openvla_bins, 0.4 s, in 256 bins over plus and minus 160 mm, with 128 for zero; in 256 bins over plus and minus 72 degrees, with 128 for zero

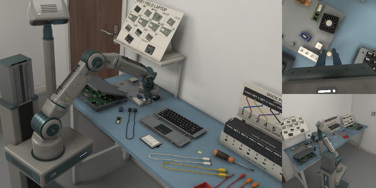R 49 35 1956, 4 64 77, 94 24 -25, 19. Base. Camera 1013, 8 -87 -48

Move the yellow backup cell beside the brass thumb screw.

129 150 123 127 129 128 32 128 128 128
